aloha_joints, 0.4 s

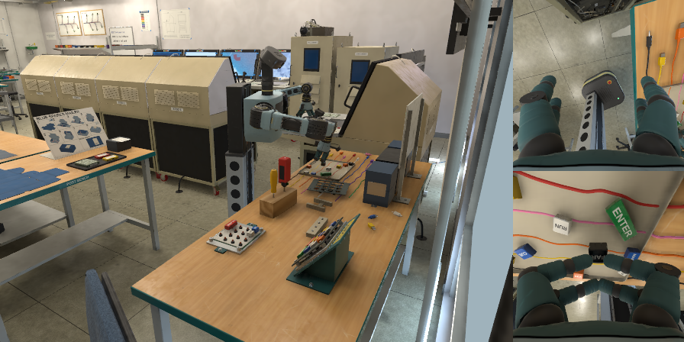R joints 83 11 -99 97 -87 79 5, 340 50 57, -20 4 -98, -16 -99 -1, 11, tips 19 -14 109, 19 13 109, -19 6 108, -19 -6 108. L joints 100 133 -83 136 -85 105 -27, 202 471 196, 0 0 -100, 86 -50 0, 112, tips 19 66 131, 19 -66 131, -19 -66 131, -19 66 131. Torso joints 655. Base. Camera 486 -1834 703, -25 90 -35, 97 26 -1
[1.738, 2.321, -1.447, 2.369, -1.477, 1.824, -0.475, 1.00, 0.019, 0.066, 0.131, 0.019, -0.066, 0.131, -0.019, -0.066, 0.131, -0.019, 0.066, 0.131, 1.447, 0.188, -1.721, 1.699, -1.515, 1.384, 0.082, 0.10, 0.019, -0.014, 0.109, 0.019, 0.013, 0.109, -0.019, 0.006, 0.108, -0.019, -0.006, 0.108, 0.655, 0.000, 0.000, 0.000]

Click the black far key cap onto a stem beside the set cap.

[1.738, 2.320, -1.444, 2.366, -1.476, 1.827, -0.477, 1.00, 0.019, 0.066, 0.131, 0.019, -0.066, 0.131, -0.019, -0.066, 0.131, -0.019, 0.066, 0.131, 1.537, 0.688, -1.709, 2.004, -1.459, 1.369, 0.289, 0.00, 0.019, -0.007, 0.105, 0.019, 0.003, 0.102, -0.019, -0.002, 0.102, -0.019, 0.002, 0.102, 0.654, 0.000, 0.000, 0.000]
